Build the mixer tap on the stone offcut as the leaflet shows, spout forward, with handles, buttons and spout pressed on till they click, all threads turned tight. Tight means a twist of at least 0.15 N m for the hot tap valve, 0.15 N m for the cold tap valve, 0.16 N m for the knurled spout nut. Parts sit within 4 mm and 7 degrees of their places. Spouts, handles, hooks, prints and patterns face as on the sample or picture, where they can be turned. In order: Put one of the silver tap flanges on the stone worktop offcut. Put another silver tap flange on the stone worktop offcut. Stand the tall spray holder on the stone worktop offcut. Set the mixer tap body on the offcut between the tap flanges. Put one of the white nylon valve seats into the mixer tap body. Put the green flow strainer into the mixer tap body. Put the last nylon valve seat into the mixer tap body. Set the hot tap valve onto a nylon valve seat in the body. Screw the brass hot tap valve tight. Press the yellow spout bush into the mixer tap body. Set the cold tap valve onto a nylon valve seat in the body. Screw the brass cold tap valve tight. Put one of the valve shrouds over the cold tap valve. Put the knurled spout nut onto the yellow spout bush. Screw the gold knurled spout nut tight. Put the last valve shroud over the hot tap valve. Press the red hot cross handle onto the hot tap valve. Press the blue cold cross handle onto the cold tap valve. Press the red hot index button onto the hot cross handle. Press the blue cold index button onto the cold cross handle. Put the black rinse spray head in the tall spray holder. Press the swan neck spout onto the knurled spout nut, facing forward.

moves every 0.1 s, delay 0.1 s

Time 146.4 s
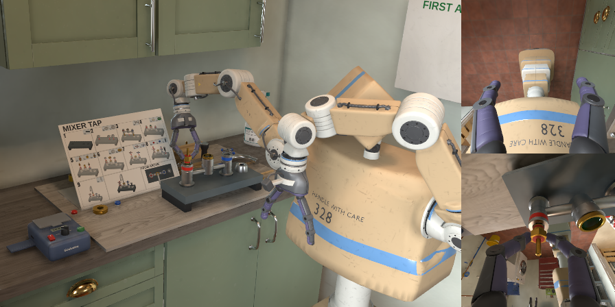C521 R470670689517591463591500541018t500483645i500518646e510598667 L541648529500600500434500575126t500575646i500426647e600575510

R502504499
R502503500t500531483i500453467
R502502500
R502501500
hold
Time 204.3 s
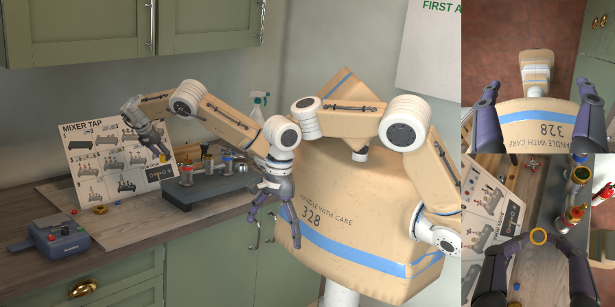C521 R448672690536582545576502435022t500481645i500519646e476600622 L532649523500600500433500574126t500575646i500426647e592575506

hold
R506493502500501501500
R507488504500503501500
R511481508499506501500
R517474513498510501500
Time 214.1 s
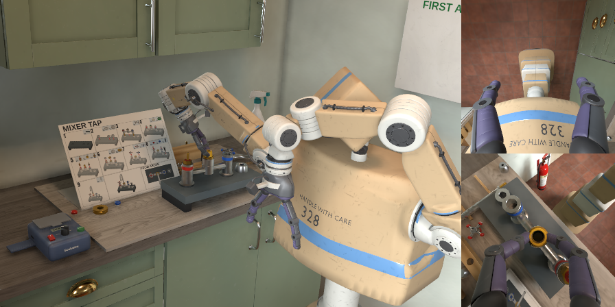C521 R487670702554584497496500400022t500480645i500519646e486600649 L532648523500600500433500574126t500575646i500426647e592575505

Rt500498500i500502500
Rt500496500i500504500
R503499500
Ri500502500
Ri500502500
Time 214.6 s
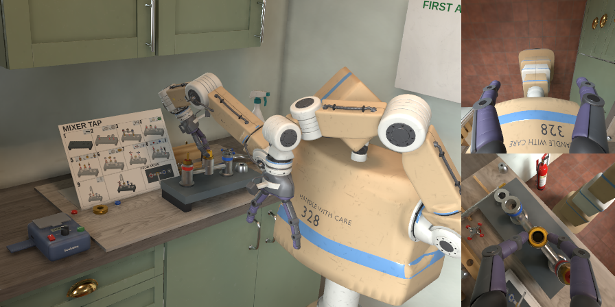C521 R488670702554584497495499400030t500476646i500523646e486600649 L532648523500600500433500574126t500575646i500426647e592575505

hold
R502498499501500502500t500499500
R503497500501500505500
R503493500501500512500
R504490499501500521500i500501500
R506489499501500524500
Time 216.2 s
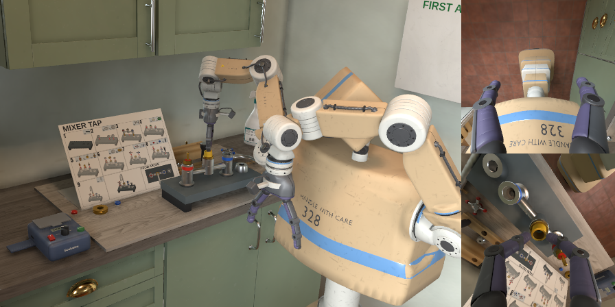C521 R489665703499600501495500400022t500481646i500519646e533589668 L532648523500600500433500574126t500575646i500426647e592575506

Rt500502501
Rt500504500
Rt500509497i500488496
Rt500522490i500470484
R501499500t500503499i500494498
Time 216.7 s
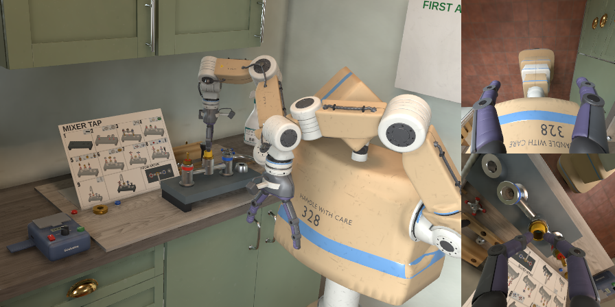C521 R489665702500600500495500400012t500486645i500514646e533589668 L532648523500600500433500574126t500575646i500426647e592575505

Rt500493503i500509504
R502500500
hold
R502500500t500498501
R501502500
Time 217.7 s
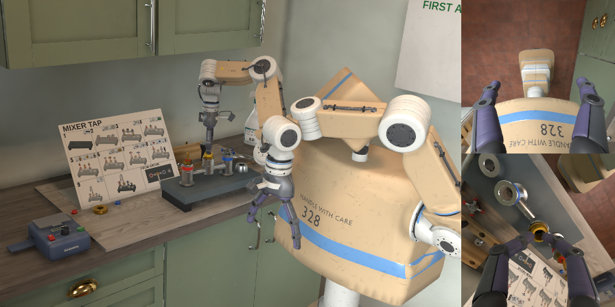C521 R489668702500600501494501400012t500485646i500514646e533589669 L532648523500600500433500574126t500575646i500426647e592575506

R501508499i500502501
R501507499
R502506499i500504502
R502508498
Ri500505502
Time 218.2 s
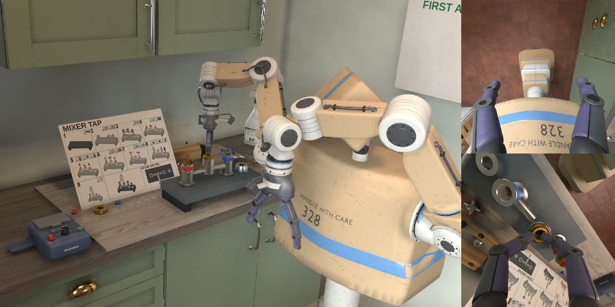C521 R489670703500600501494501400009t500486645i500512646e534590670 L532648523500600500433500574126t500575646i500426647e591575506

hold
Rt500498502i500506502
hold
R501506498i500506502
R501503498t500497502i500507502
R501501498
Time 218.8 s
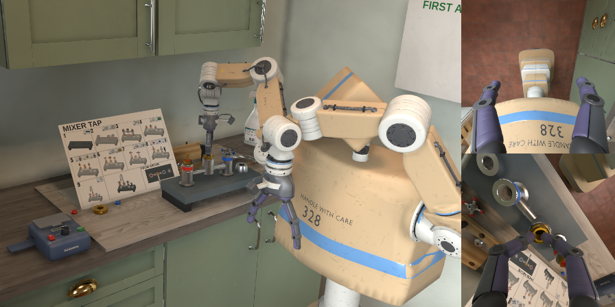C521 R489670703500600502494502400009t500487645i500513646e534590670 L532649523500600500433500574126t500575646i500426647e591575506

R502498498i500507502
R502494498t500496502
R502489498
R497485502501501499500t500491500i500510500
R485487511504504494500t500487499i500511499
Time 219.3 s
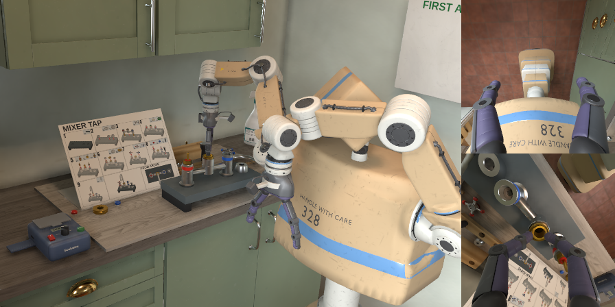C521 R489667703500600501494501400020t500483647i500519648e533589669 L532648523500600500433500574126t500575646i500426647e592575506

R474492519507507490500
R471500521509509488500i500505499
R473505520511510488500
R475507520511510489500e432538479
R476511523512510489500e439550480
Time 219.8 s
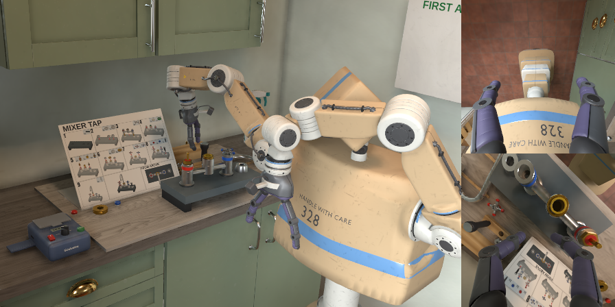C521 R475667713521597514481518403042t500470646i500529647e502594660 L532649523500600500433500574126t500575646i500426647e592575506

R477514526513509489500e454561489
R487514521510507491500e475551499
R499511514506504495500e491530504
R504506507503502499500
R504501501
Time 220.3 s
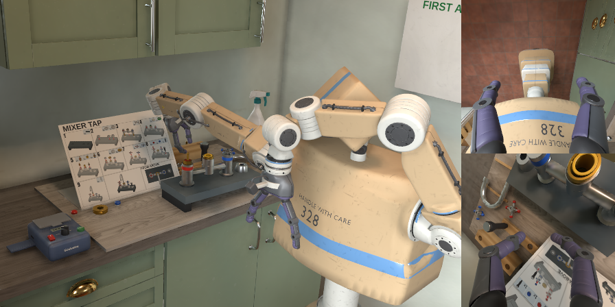C521 R468673724539589525474537411042t500470646i500529647e482618656 L532648523500600500433500574126t500575646i500426647e592575505

hold
hold
hold
hold
hold
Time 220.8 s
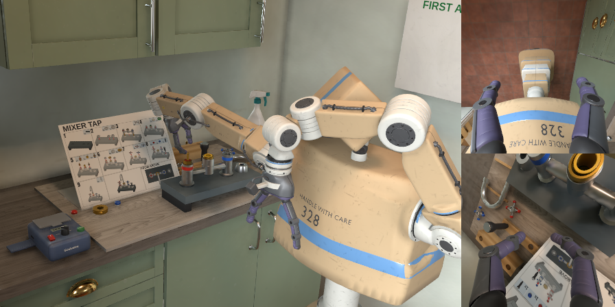C521 R468674724538589526474537411042t500470646i500529647e482618656 L532648523500600500433500574126t500575646i500426647e592575505

R504499499
hold
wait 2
B499499500
B495495500
B491490499
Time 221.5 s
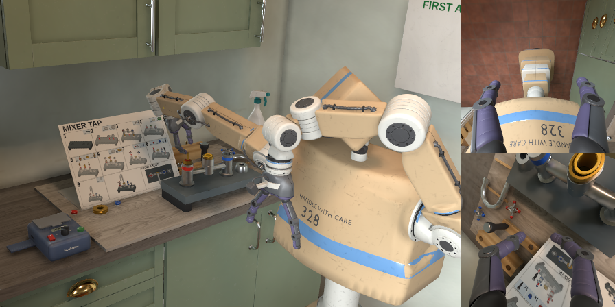C521 R468674724538589526474537411042t500470646i500529647e482618656 L532648523500600500433500574126t500575646i500426647e592575505

B486486499
R502500501500500500500 B482482499
B478478498
B475474498
B472471498
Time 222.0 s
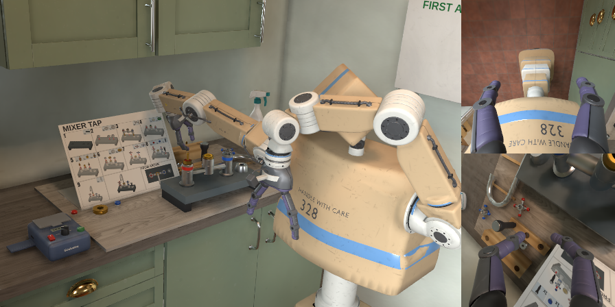C521 R469674736539589526473538411042t500470646i500529647e483618668 L532648535500600500434500575126t500575646i500426647e592575517

B470469498
B467466497
B466465497
B465464497
B465464497
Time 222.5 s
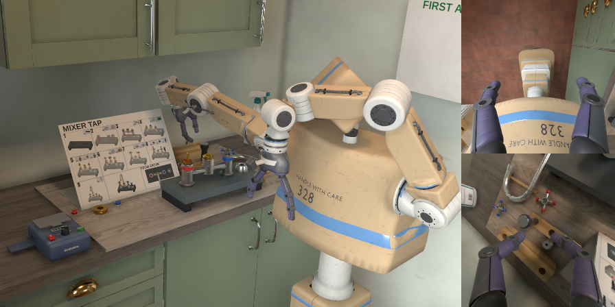C521 R472674761539589526472538412042t500470646i500529647e485618693 L533648560500600500434500575126t500575646i500426647e593575541

B465464497
B465464498
B466466498
B468467497
B472471497
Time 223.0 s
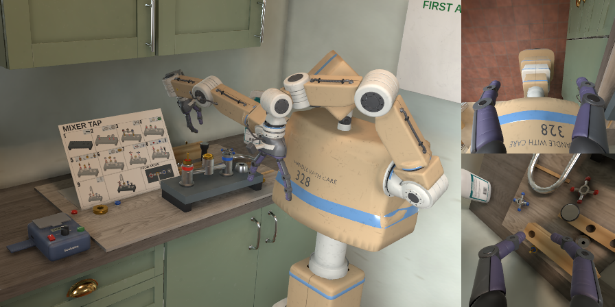C521 R475674789539589525472538412042t500470646i500529647e488618721 L534649588500600500435500576126t500575646i500426647e594575568

B474473498
B476476499
B481480499
B484484499
B488488499
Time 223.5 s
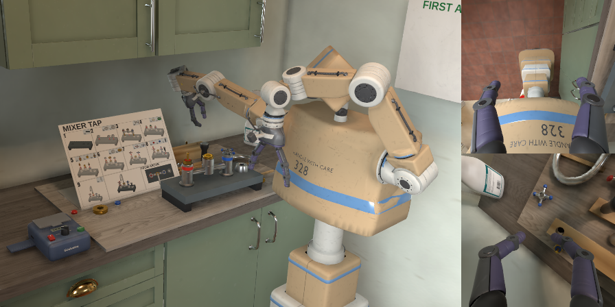C521 R477674810539589525471537412042t500470646i500529647e489618741 L535648608500600500435500576126t500575646i500426647e594575588

B493493499
hold
hold
hold
hold
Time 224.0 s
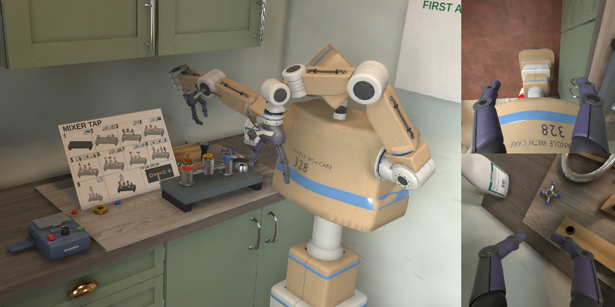C521 R478673815539589525471538412042t500470646i500529647e490618746 L535648612500600500436500577126t500575646i500426647e595575592

hold
hold
hold
hold
R500501495500502502500
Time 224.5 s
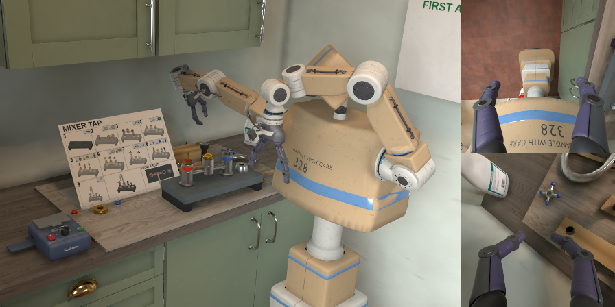C521 R478674815539589525471538412042t500470646i500529647e490618746 L535648613500600500436500577126t500575646i500426647e595575593

R496505492500504505500
R489513488499510511500
R484519486498516516500
R483524489496521520500
R482527493494524522500
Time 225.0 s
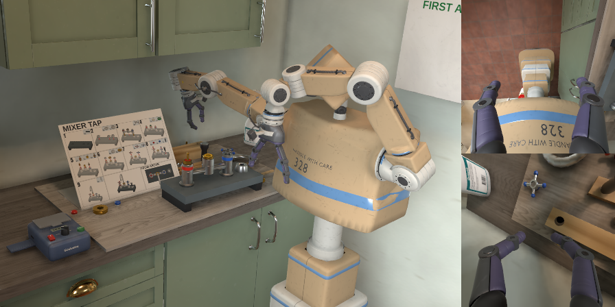C521 R472680810529594518453531417042t500470646i500529647e491618747 L535648612500600500436500577126t500575646i500426647e595575593

R484528496493522519500
R485527498493519516500 L502499500
R489521499495513511500
R494512499497507506500
R498504498
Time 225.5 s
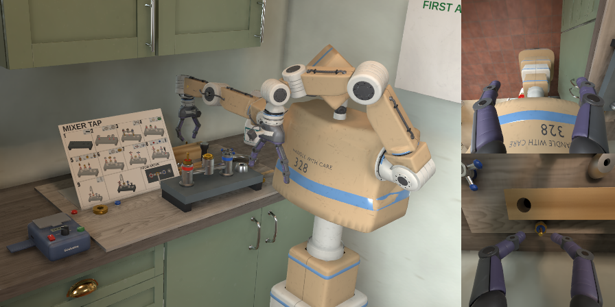C521 R462695808502600501420503440042t500470646i500529647e495630754 L535648613500600500436500577126t500575646i500426647e595575593

hold
hold
hold
R503504500500501500500
R503509500500502500500t500505500i500495500
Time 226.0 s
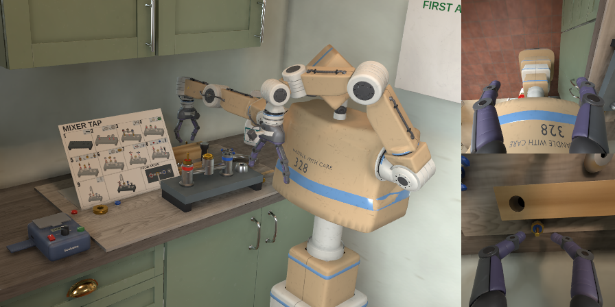C521 R461696808500600500419500441042t500470646i500529647e495632755 L535648612500600500436500577126t500575646i500426647e595575593

R503515499t500509498i500487497
R503518499500501501500t500503500i500496500
R503516499t500511497i500485496
R503511499t500498501i500504502
R503504499i500505501
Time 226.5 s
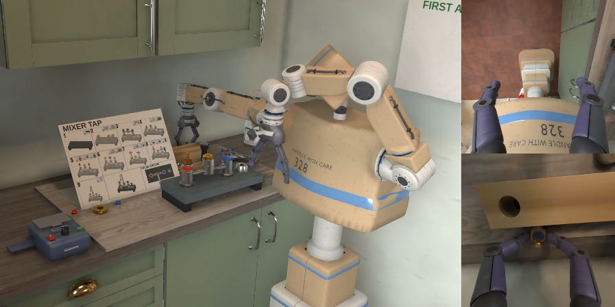C521 R461705808500600500418500443022t500480645i500518645e495636755 L535648613500600500436500577126t500575646i500426647e595575593

Rt500495501i500507502
hold
Rt500505500i500495500
Rt500505500i500495500
Rt500505500i500494500
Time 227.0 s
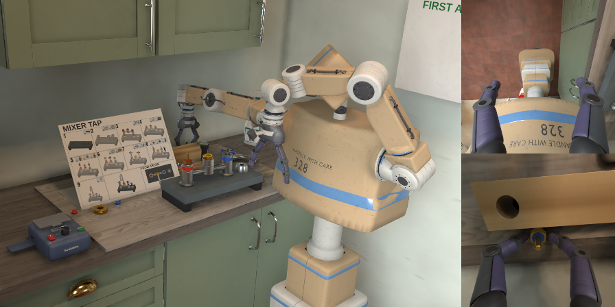C521 R461706808500600500418500443029t500477646i500523647e496636755 L535648613500600500436500577126t500575646i500426647e595575593

Rt500505500i500495500
Rt500501500i500494500
Rt500512496i500482493
Rt500524488i500465481
Rt500534480i500455468
hold
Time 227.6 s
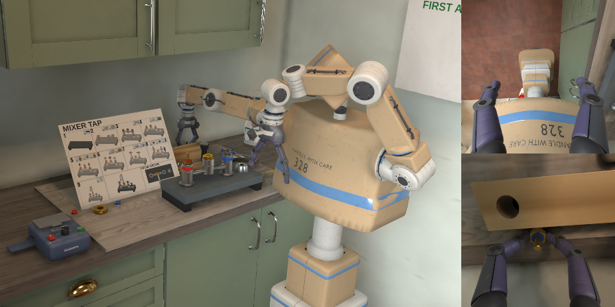C521 R461706808500600500418500443019t500481646i500517646e496636755 L535648613500600500436500577126t500575646i500426647e595575593

Rt500533481i500454469
Rt500532482
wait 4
R503498498
hold
hold
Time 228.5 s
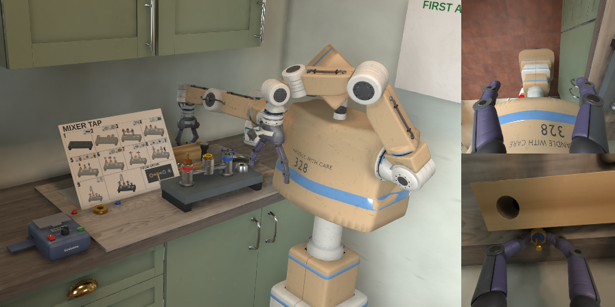C521 R461706808500600500418500443018t500482645i500518646e496636755 L535648613500600500436500577126t500575646i500426647e595575593

R503492498
R502484499
R500472502503500500500
R497462505505500499500
R495458504506500499500
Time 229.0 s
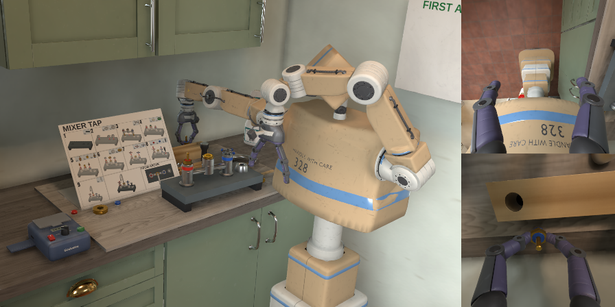C521 R460698809500600503418502443018t500482645i500518646e495633755 L535648613500600500436500577126t500575646i500426647e595575593

R495460502506500499500
R496470498505500499500
R498481495
R501491496
hold
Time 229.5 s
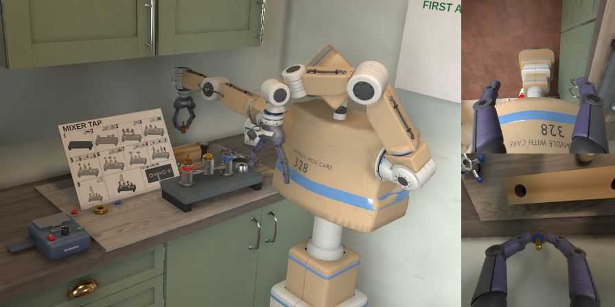C521 R457683810502599511418508444018t500482645i500518646e493624752 L535649612500600500436500577126t500575646i500426647e595575593

hold
hold
hold
B501506494
B502517484
B503529473
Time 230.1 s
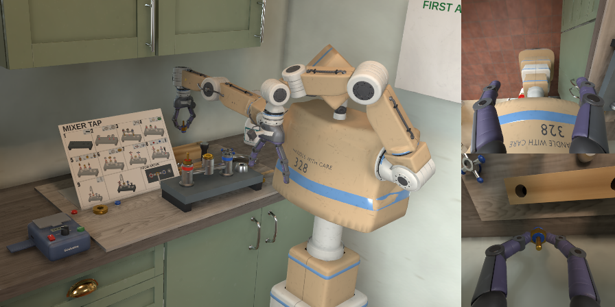C521 R458683810502599510417508444018t500482645i500518646e494623751 L535648613500600500436500577126t500575646i500426647e595575592

B505540463
B507550454
B509556448
R502500497 B510562443
B510564440
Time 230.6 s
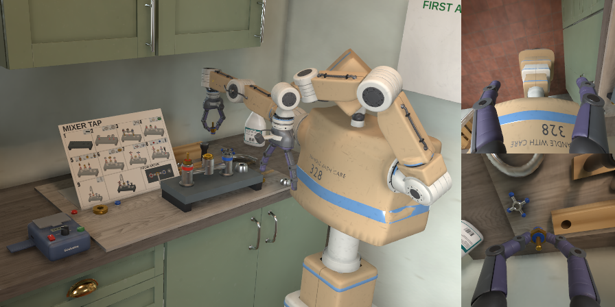C521 R495682809503599510410507457018t500482645i500518646e521623745 L542648601500600500448500585126t500575646i500426647e598575572

B509563442
B509561444
B509557447
B508550453
B506540462
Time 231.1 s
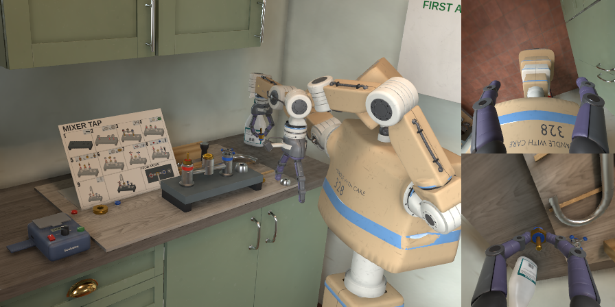C521 R547683796505599509403507477018t500482645i500518646e559623729 L548648584500600500468500595126t500575646i500426647e596575544

B504531471
B502518483
hold
hold
hold
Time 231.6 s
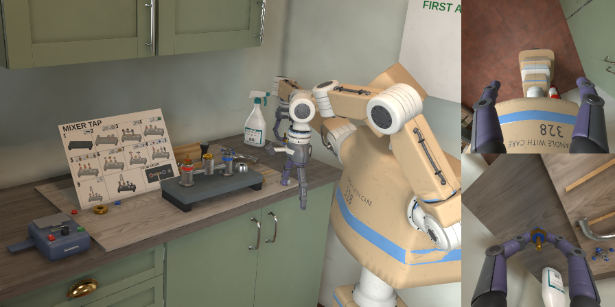C521 R567682788506599509401507486018t500482645i500518646e574624720 L550649576500600500476500597126t500575646i500426647e594575533

hold
hold
hold
hold
hold
